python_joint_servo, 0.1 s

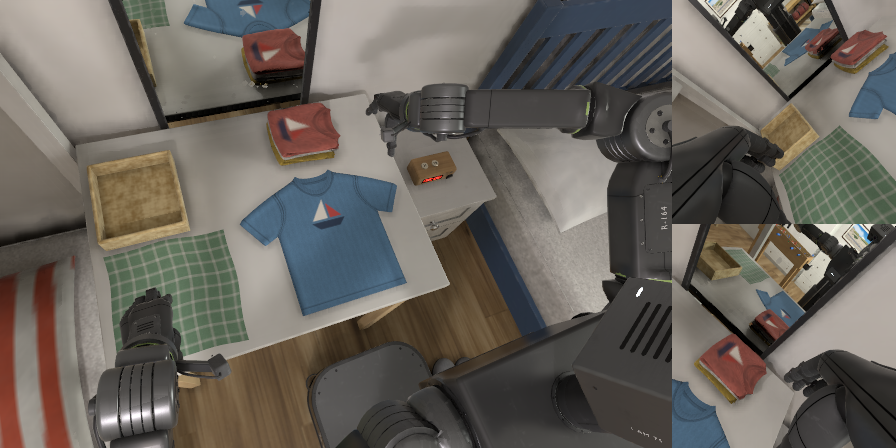R joints 121 16 -110 91 -97 69 -102, 575 5 1118, -1 0 -100, 100 0 -1, 81, tips 13 -10 103, 18 89 104, 3 90 105, -11 90 102, -24 88 86. L joints -65 65 94 128 90 -81 13, 337 453 1102, -1 0 -100, -100 0 1, 81, tips 13 10 103, 18 -89 104, 3 -90 105, -11 -90 102, -24 -88 86. Torso joints 727. Base. Camera 196 346 1748, 32 -27 -91, -35 -92 15
right.servo_j([2.107, 0.275, -1.914, 1.590, -1.692, 1.203, -1.785])
right.gripper.move(0.081)
right.move_thumb(0.013, -0.010, 0.103)
right.move_index(0.018, 0.089, 0.104)
right.move_middle(0.003, 0.090, 0.105)
right.move_ring(-0.011, 0.090, 0.102)
right.move_little(-0.024, 0.088, 0.086)
left.servo_j([-1.140, 1.133, 1.639, 2.230, 1.566, -1.415, 0.225])
left.gripper.move(0.081)
left.move_thumb(0.013, 0.010, 0.103)
left.move_index(0.018, -0.089, 0.104)
left.move_middle(0.003, -0.090, 0.105)
left.move_ring(-0.011, -0.090, 0.102)
left.move_little(-0.024, -0.088, 0.086)
torso.move(0.727)
base.move(0.000, 0.000, 0.000)

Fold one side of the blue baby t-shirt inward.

right.servo_j([2.116, 0.280, -1.911, 1.610, -1.694, 1.208, -1.771])
left.servo_j([-1.136, 1.119, 1.646, 2.239, 1.572, -1.420, 0.219])
base.move(-0.035, 0.000, 0.000)
